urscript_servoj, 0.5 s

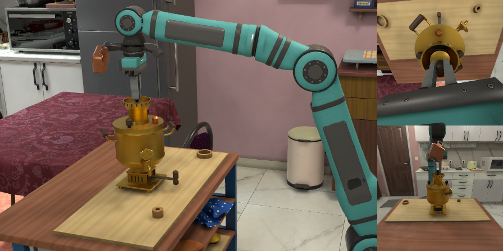R joints 10 14 66 0 100 0, 774 -128 316, 0 0 -100, 18 98 0, 16. Camera 589 1465 722, 2 -95 -31, -100 -1 -3
servoj([0.1783, 0.2452, 1.1549, 0.0018, 1.7395, -0.0014])
rq_move(217)

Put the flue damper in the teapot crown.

servoj([0.1793, 0.2384, 1.1959, 0.0019, 1.7053, -0.0025])
rq_move(255)
